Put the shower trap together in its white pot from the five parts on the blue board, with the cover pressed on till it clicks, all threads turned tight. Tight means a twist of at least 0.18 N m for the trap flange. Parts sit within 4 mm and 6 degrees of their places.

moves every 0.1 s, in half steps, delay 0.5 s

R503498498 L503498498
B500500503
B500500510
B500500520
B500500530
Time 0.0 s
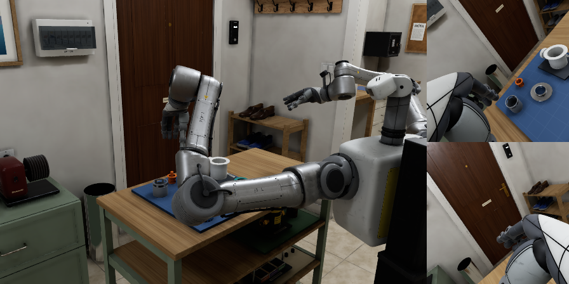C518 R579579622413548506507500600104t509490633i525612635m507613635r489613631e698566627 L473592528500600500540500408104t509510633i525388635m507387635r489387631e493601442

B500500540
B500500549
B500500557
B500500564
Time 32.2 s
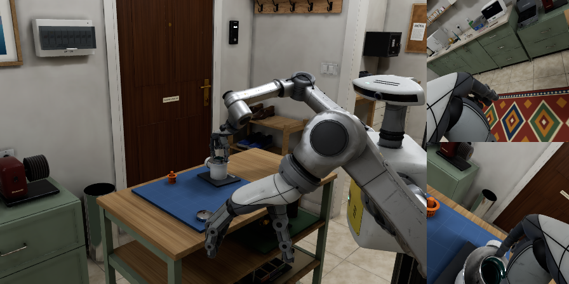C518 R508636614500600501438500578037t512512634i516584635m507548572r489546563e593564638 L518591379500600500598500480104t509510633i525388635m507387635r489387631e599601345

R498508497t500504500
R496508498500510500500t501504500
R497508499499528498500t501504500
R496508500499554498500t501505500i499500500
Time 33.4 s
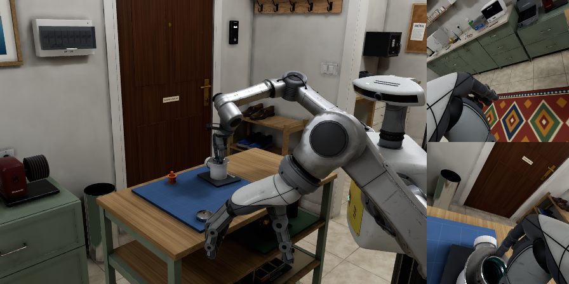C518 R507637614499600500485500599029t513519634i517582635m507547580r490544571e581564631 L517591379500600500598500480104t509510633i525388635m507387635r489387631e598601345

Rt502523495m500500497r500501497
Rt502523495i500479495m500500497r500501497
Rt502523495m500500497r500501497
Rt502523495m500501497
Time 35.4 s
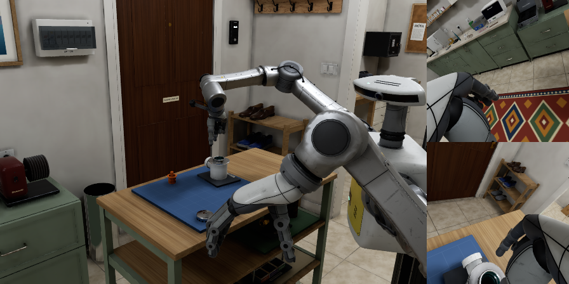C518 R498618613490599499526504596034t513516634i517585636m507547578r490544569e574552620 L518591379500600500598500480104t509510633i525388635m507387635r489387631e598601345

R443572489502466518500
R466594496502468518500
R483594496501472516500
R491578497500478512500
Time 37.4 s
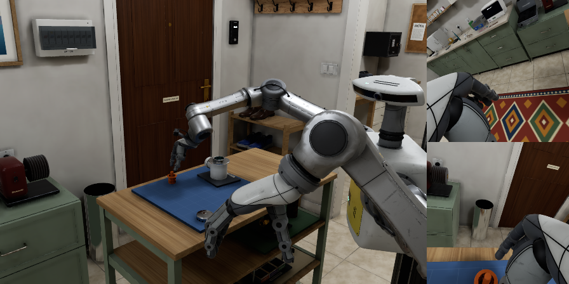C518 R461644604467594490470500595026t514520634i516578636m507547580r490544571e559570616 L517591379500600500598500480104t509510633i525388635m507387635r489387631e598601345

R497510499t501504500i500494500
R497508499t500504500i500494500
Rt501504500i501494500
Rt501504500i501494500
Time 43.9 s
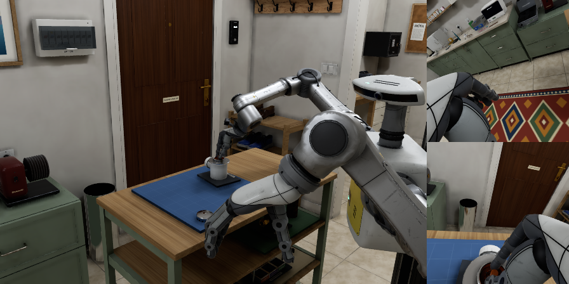C518 R508634616465593491470498595005t516532634i518558636m507548568r489547560e599561639 L517591379500600500598500480104t509510633i525388635m507387635r489387631e599601345

R484492401501488497500t498489500i499513500r500499506e461478473
R482498390501486497500t498489500i500511500m500500505r500499505e451476465
R484500389501486497500t498489500i500511500r500498504e449478461
R486502390499486498500t498489500i500511500m500500503e448482460
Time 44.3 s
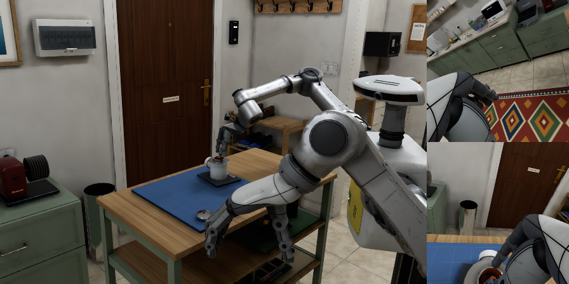C518 R508628614465593491469497595013t515527634i517566635m507548571r489546563e600559639 L518591380500600500598500480104t509510633i525388635m507387635r489387631e599601345

R485502388499486498500t498489500i500512500
R484502389499486498500t498489500i500512500
R484502389501486497500t498490500i500511500
R484502389501486497500
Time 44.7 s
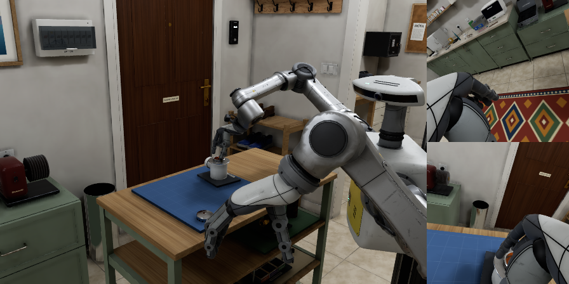C518 R505626594468594489460497592035t513514634i516583636m507547578r489544570e591554632 L517591379500600500598500480104t509510633i525388635m507387635r489387631e598601345

R484506389499486498500t500499500e449488440
R485510391499486498500e452490436
R486528397499486498500t500503500e452502440
R487552409499484498500e449518447
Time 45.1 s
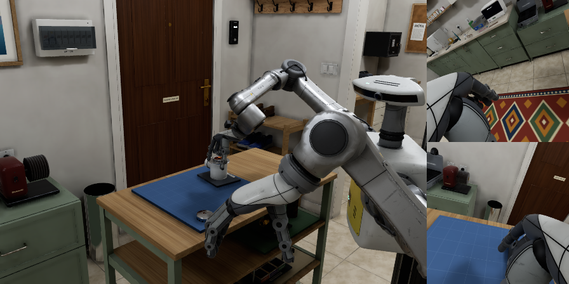C518 R503626570470594486452498587056t510500634i516598636m507547580r489543571e577551621 L517591379500600500598500480104t509510633i525388635m507387635r489387631e598601345

R489576431499482498500t500502500
R491590456501484497500
R494586475499488498500
R497566488499492498500
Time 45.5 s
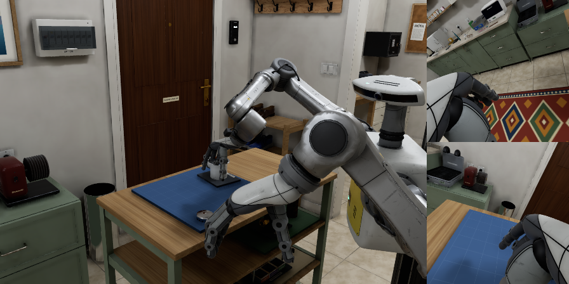C518 R500627547473595484443498582061t510497634i516603636m507547580r489543571e564549606 L518591379500600500598500480104t509510633i525388635m507387635r489387631e598601345

R498542494
R498520497500498500500
hold
hold
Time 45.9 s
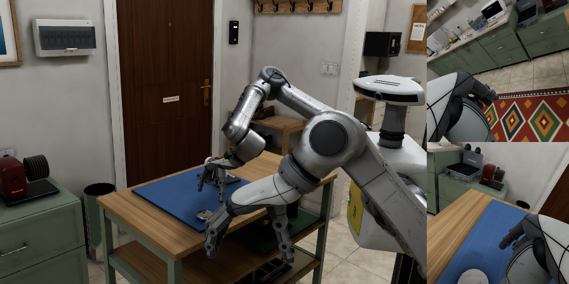C518 R499643534477596481434499575059t510499634i516603636m507547580r489543571e552556595 L517591379500600500598500480104t509510633i525388635m507387635r489387631e598601345

hold
R490514492i500498500
R484526486t500504500i500494500
R480534484500498500500t501507500i500491500
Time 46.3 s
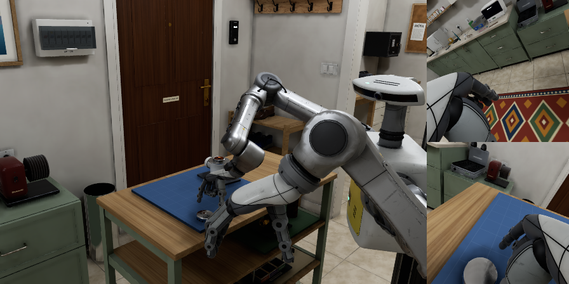C518 R499650533478596480432500573059t510499634i516603636m507547580r489543571e549561594 L517591379500600500598500480104t509510633i525388635m507387635r489387631e598601345

R481534486t501508500i500490500
R486526490t501508500i500490500
R494516494t501508500i500490500
R498508497t501508500i500489500
Rt501508500i500489500
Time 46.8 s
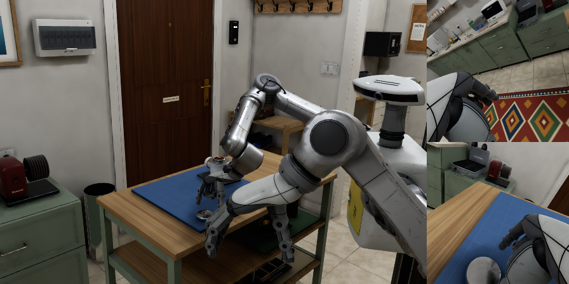C518 R497653532478595480432500573057t510500635i516600636m507547580r489543571e547563592 L518591379500600500598500480104t509510633i525388635m507387635r489387631e599601345

Rt499496499i500499499
Rt500504499i501493499m500500499
Rt500512499i502487498m500500496r500500497
Rt501520498i502483497
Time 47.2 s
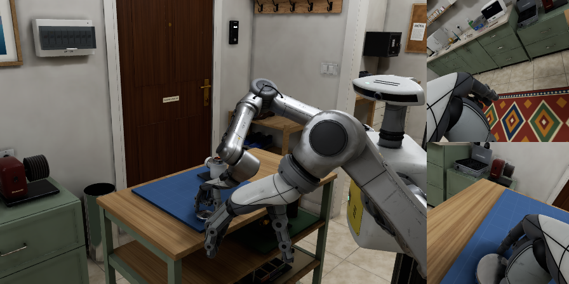C518 R495658530478595480431500573041t512510635i516587636m507547580r489543571e545567590 L517591379500600500598500480104t509510633i525388635m507387635r489387631e598601345

Rt501519498m500500496r500500497
Rt501521497i501481496m500500497r500500497
R497500499t501520497i502481496m500500497r500500497
R497498499t501520497m500500497r500500497
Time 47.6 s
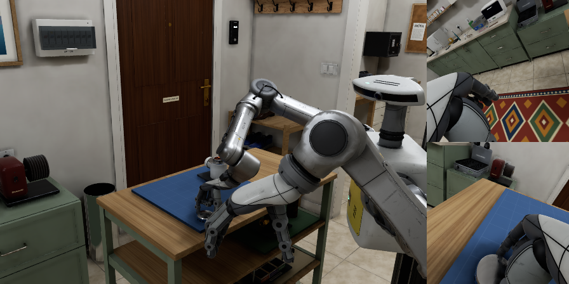C518 R495658530478595480431500573038t512510634i516583635m507547580r489543571e545567590 L517591379500600500598500480104t509510633i525388635m507387635r489387631e598601345

R497486499499502498500t501519498m500500497r500501497
R498466497t501519498m500500497r500501497
R497440499500504500500t501519498m500500497r500501497e524456508
R497416499500508500500t501520498m500500497r500501498e531442508
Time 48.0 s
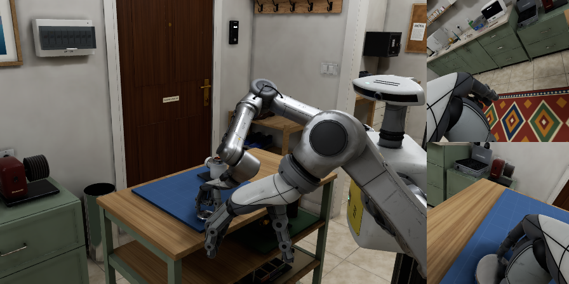C518 R495658530478595480431500573035t512513634i516581635m507547575r489543567e544567590 L517591379500600500598500480104t509510633i525388635m507387635r489387631e598601345

R500402512500510500500t501520498m500501498r500501498
R506404532500512500500t501520498m500501498r500501499
R512424559502512499500t502520498r500502499
R517450582502512499500t502520497m500501499
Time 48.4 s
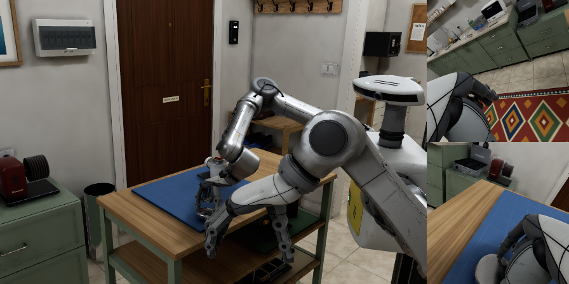C518 R495654530478595479432500573035t512512634i517581635m507547572r489544563e546565591 L517591380500600500598500480104t509510633i525388635m507387635r489387631e598601345

R520476599500512500500t502520497
R522492605499512498500t502520498
R523500606501512497500t502519498e572500582
R523502606502512499500t502519498e576502577
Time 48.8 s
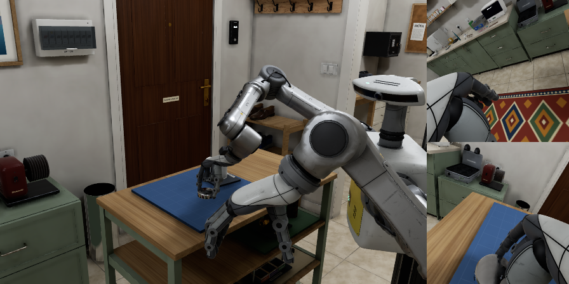C518 R496635533476595481437500578036t512512634i517581635m507548568r489545561e553553594 L517591379500600500598500480104t509510633i525388635m507387635r489387631e598601345

R522502605502510499500t502520498e579506575
R523502606502510499500t502520498e582512573
R523504606502512499500t502520498e585516569
R523504606500512500500t502520498e588518563
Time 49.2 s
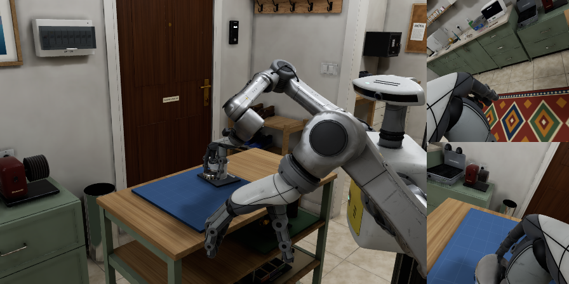C518 R501627553475595483444500583036t512513634i517581635m507549567r489547560e565550609 L517591380500600500598500480104t509510633i525388635m507387635r489387631e598601345

R522502605500512500500t502520498
R522500605502510499500t502520498
R522502605502510499500t502520498
R521504600502510499500t502520498
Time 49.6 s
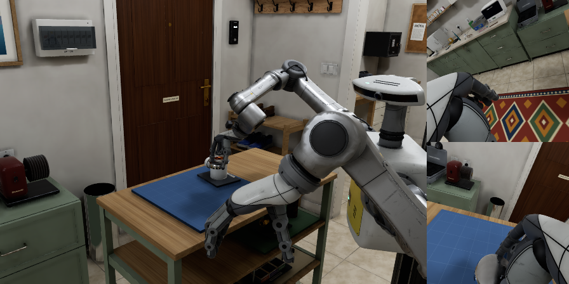C518 R506627576474595485451500587036t512513634i517581635m507549567r489547560e580552624 L518591379500600500598500480104t509510633i525388635m507387635r489387631e598601345

R517508582502510499500
R510516553502508499500
R505518526
R498510508500502500500
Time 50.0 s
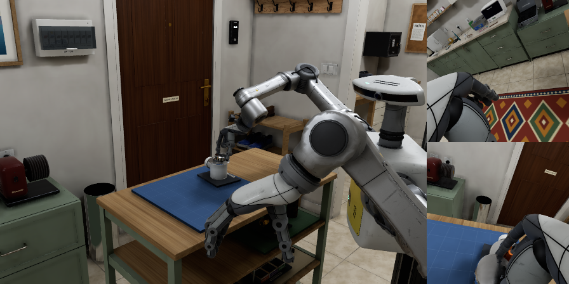C518 R511627599473595487458500591036t512513634i517581635m507549567r489547560e596556636 L518591380500600500598500480104t509510633i525388635m507387635r489387631e598601345

hold
hold
hold
R483506492e495494496
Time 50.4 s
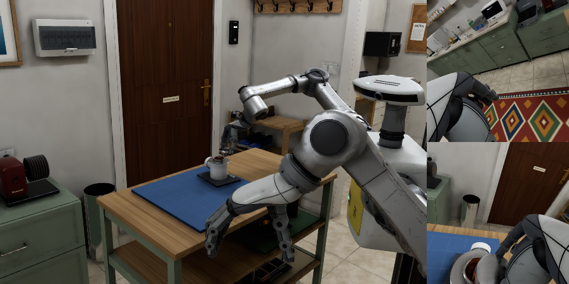C518 R515629616472595489464501593036t512513634i517581635m507549567r489547560e608561642 L518591380500600500598500480104t509510633i525388635m507387635r489387631e599601345

R468510487
R461512487
R463514490
R477516493
R491522497
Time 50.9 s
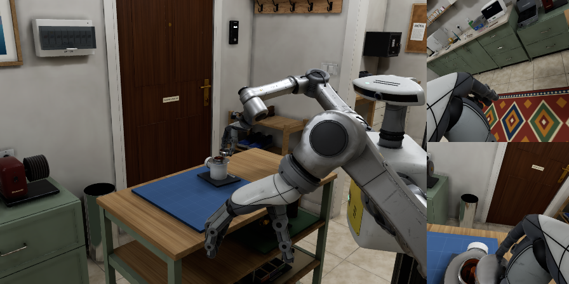C518 R516630618472595489465501593036t512513634i517581635m507549567r489547560e608561642 L518591379500600500598500480104t509510633i525388635m507387635r489387631e598601345

R496522498
R498516497
R499510498
hold
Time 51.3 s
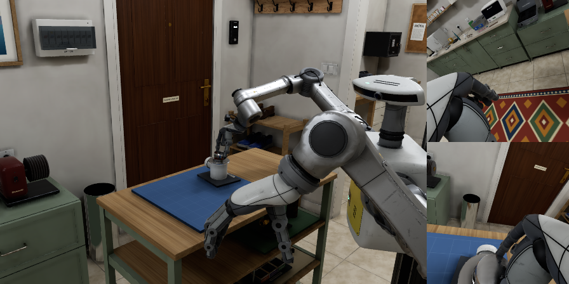C518 R509632616472595489465501593036t512513634i517581635m507549567r489547560e601560639 L517591379500600500598500480104t509510633i525388635m507387635r489387631e599601345

hold
Rt502515499i501486498
R496500498t501505500i500495500
R496498498t500499500i500501500
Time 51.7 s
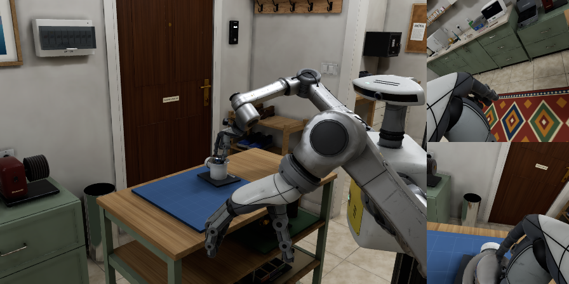C518 R508636615472595489465501593036t512513634i517581635m507549567r489547560e599561639 L518591380500600500598500480104t509510633i525388635m507387635r489387631e599601345

R497496499
R497488499t500499500
R495478503t500499500i500501500
R490474514t499497500i500503500
R484476527t499494500i500509500m500499504r500499503
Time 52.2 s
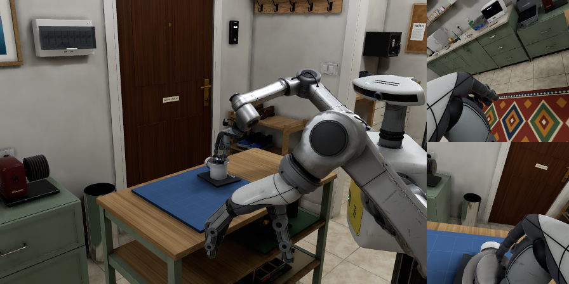C518 R508636615472595489464501593037t512512634i517582636m507549567r489547560e599561639 L517591379500600500598500480104t509510633i525388635m507387635r489387631e599601345

R479486535t499493500i500511500m500498507r500497506
R479500537t500496500m500498508r500497507
R486512526t500500499m500499508r500498507
R491518513t501503500r500499505
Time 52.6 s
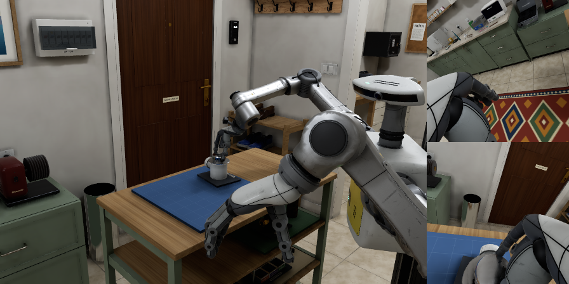C518 R508633616472595489464500593040t512510634i517584635m507549567r489547560e600561639 L517591379500600500598500480104t509510633i525388635m507387635r489387631e599601345

R496526505m500501504
R497534502t501508501r500500502
R495538503t502509501
R496540505t502511501
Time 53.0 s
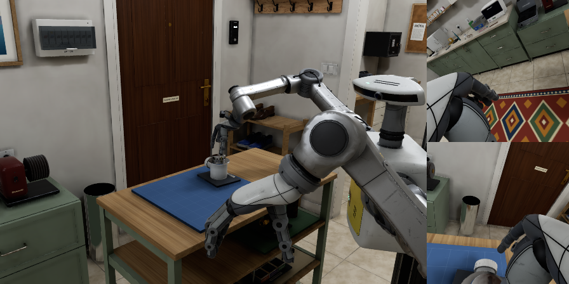C518 R504630623473595489464501593051t511504634i516594636m507547574r489544566e601561640 L518591380500600500598500480104t509510633i525388635m507387635r489387631e599601345

R496540505t502512501
Rt502514501
R496528505t503515501
R497518502t503516501e506494498
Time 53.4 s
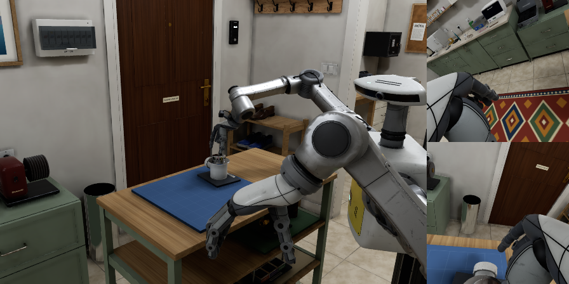C518 R504630624472595487464503593055t510500633i516595636m507547580r489543571e601562641 L518591379500600500598500480104t509510633i525388635m507387635r489387631e599601345

R497506499t503517500
R500496493t503518500
R508494479t503518500
R515496460t501506500
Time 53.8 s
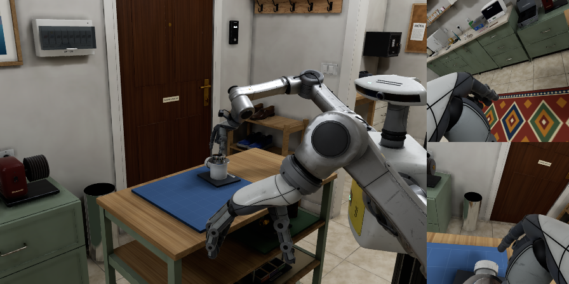C518 R504631624473595484464506593055t510500633i516595636m507547580r489543571e601563641 L518591379500600500598500480104t509510633i525388635m507387635r489387631e598601345

R517502453t499493501
R514512458t498489501
R507526474
R501534490
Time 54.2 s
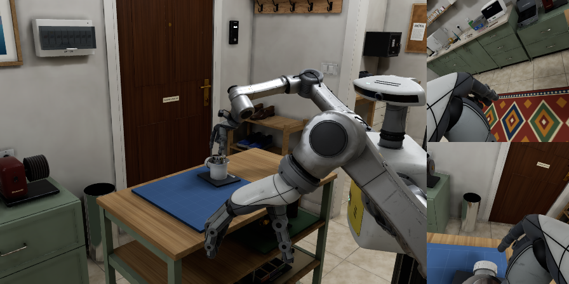C518 R504630624474595486464503593044t512511634i516595636m507547580r489543571e601561640 L517591380500600500598500480104t509510633i525388635m507387635r489387631e598601345

R499524498t500498499
hold
hold
hold
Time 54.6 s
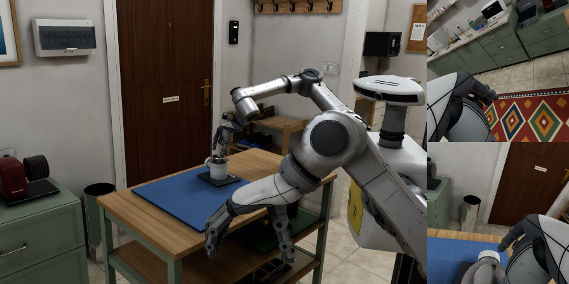C518 R507630616472595489465500593044t512511634i516595636m507547580r489543571e600560639 L518591379500600500598500480104t509510633i525388635m507387635r489387631e598601345

hold
hold
R497508499t501504501i500497500
R496510498t501508501i500493500
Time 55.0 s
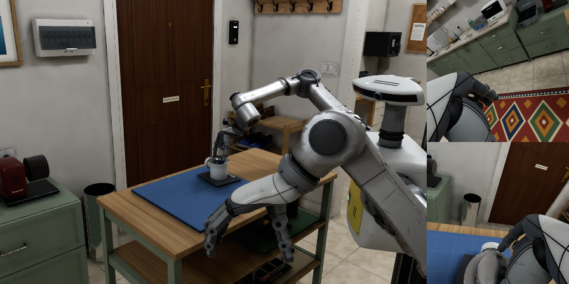C518 R508635615472595489465501594048t511507634i516595636m507547580r489543571e599561639 L517591380500600500598500480104t509510633i525388635m507387635r489387631e598601345

R496510498t502510500i500490500
Rt502509500i500489500
Rt502508500i500489500
R499504498t499501500i500496500
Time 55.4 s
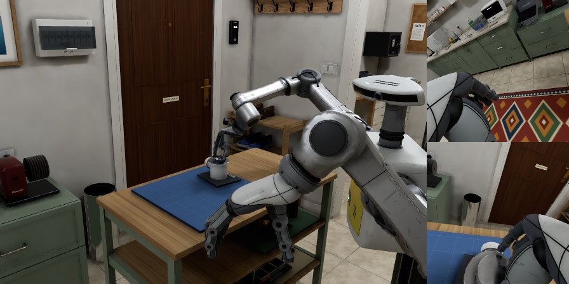C518 R508635615472595489465501593049t511506634i516595636m507547580r489543571e599561639 L517591380500600500598500480104t509510633i525388635m507387635r489387631e598601345

Rt500510499i501489499m500500498r500500498
Rt501519497i502480496m500500496r500500497
Rt501522496i502478495r500500497
Rt501523496i502475495m500500497r500500497
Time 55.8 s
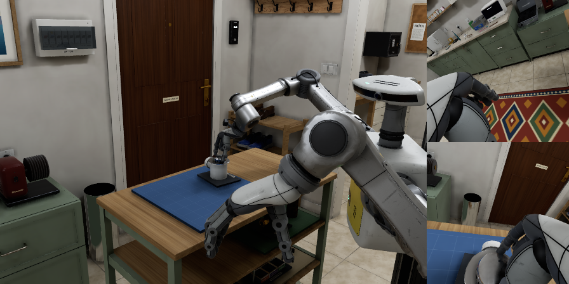C518 R508636614472595489464501593035t513515634i516586636m507547580r489543571e598561639 L517591379500600500598500480104t509510633i525388635m507387635r489387631e598601345

R496500498t501523496m500500497r500500497
Rt501523496m500500497r500500497
R497498499t501523496m500500497r500500497
R499498498t501523496m500500497r500501497
Rt501523496m500500497r500501497
Rt501523496m500500497r500501497
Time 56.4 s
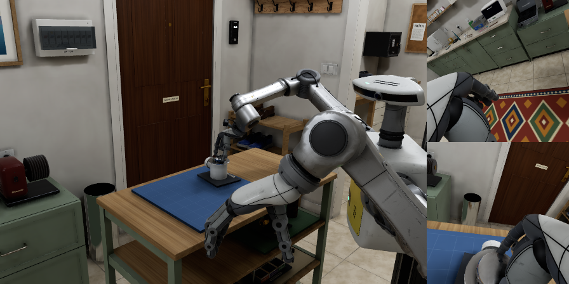C518 R508636614472595489464500593034t513516634i517585635m507548576r489543568e598561639 L517591379500600500598500480104t509510633i525388635m507387635r489387631e598601345

Rt501523496m500500497r500501498
Rt501523496m500501498
Rt501523496i503477496m500501498r500502499
Rt501523496
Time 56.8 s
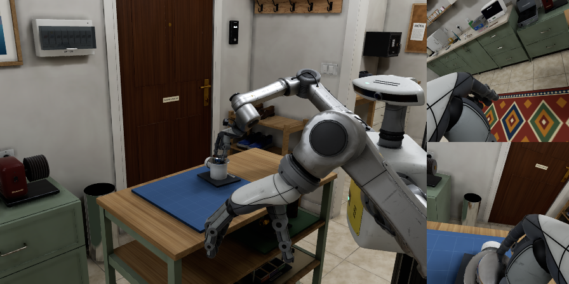C518 R508636615472595489464501593034t513516634i516584635m507548572r489544564e599561639 L517591379500600500598500480104t509510633i525388635m507387635r489387631e598601345

Rt501523496
Rt501523495
R496506498t501523495
R496508498t501523495
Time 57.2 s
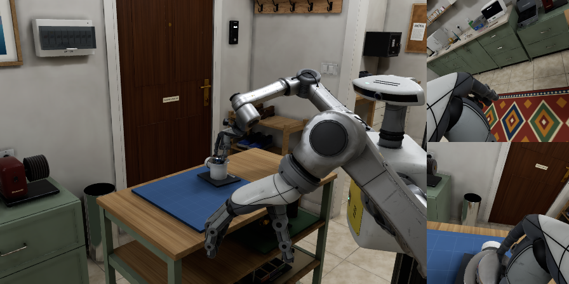C518 R508635614472595489464501593034t513516634i516584635m507548568r489545561e599561639 L517591379500600500598500480104t509510633i525388635m507387635r489387631e598601345

Rt501523496
Rt501523496
Rt501523496i501476495
Rt501523496
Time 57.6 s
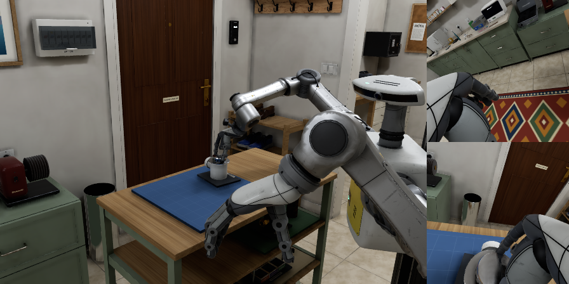C518 R508636614472595489464501593034t513516634i517585635m507549567r489547560e599561639 L517591379500600500598500480104t509510633i525388635m507387635r489387631e598601345

R497498499t501523496
Rt501523496
R499496498t501523496
Rt501523496
Rt501523496
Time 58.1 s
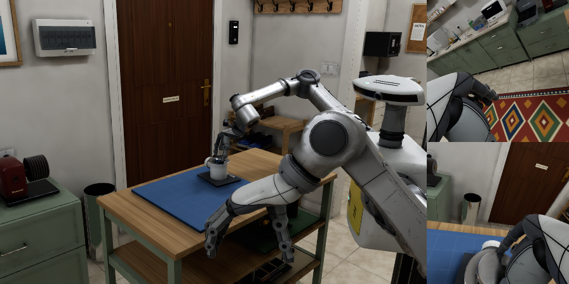C518 R508636614472595489464500593034t513516634i517585636m507549567r489547560e598561639 L517591379500600500598500480104t509510633i525388635m507387635r489387631e598601345

Rt501523496
Rt501523496
Rt501523496
R496496498t501523496
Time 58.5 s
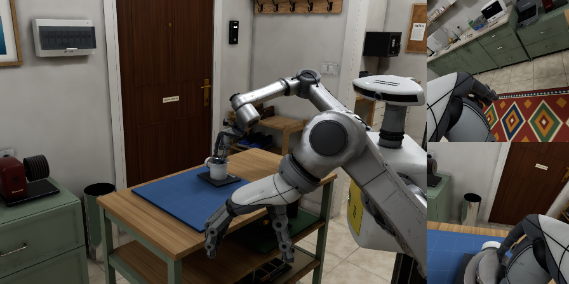C518 R508635615472595489464501593034t513516634i516585635m507549567r489547560e599561639 L517591379500600500598500480104t509510633i525388635m507387635r489387631e598601345

R496488498t500523496
R497488499t500523496
Rt500523496
R497504499t500523496
R496512498t500523496
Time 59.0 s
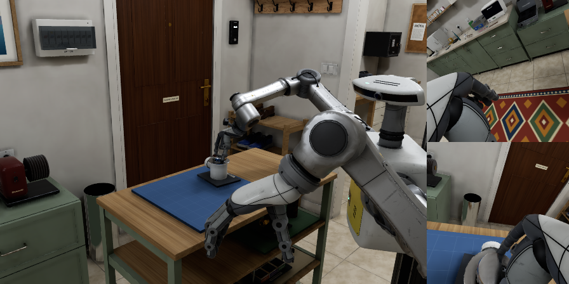C518 R508635614472595489464501593034t513516634i516585635m507549567r489547560e599561639 L517591379500600500598500480104t509510633i525388635m507387635r489387631e598601345

R498516497t500523496
R498518497t500523496
R499514498t500523496
Rt500523496i503476495
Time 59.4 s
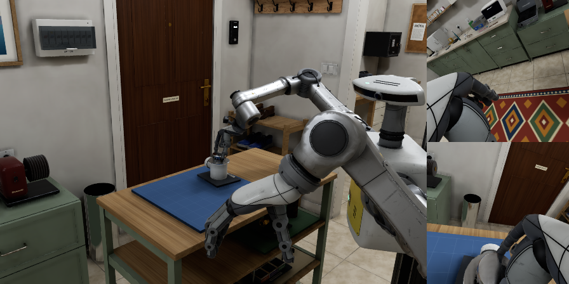C518 R508633615472595489464501593034t513516634i516585635m507549567r489547560e599561639 L518591379500600500598500480104t509510633i525388635m507387635r489387631e598601345

Rt500523496
Rt500523496
Rt499522497i502477496
R496502498t500510499i501489499
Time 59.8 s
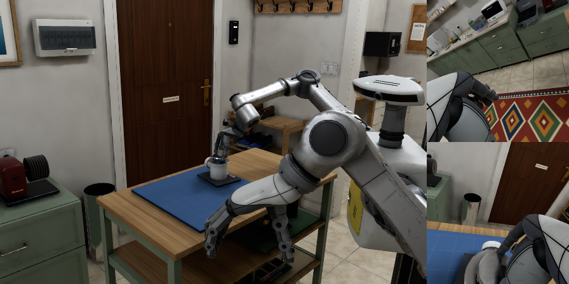C518 R508636614472595489465501594034t513516634i516585635m507549567r489547560e599562639 L517591379500600500598500480104t509510633i525388635m507387635r489387631e598601345

Rt500500499i499500500
R496500498t500499500i500501500e513494501
R496498498
R497490499t500499500i500501500
R498482501i500501500
R493474512t499495500i500505500m500500501r500499501
